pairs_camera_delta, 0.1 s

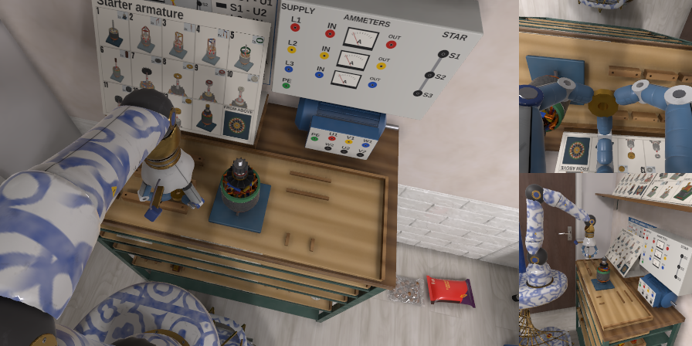R -165 43 687, -5 48 87, -80 -54 25, 26, tips 0 -23 132, 16 10 132, -18 10 132. Base. Camera 797, 4 -48 -87

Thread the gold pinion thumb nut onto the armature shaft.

position x=+35 y=-32 z=-30 rotation rx=+0.9 ry=-12.2 rz=-23.0 grip=-15 thumb thumb_x=+0 thumb_y=+4 thumb_z=-2 index index_x=-4 index_y=-3 index_z=-3 middle middle_x=+5 middle_y=-4 middle_z=-3 | base forward=+0 left=+0 turn_left=+0.0
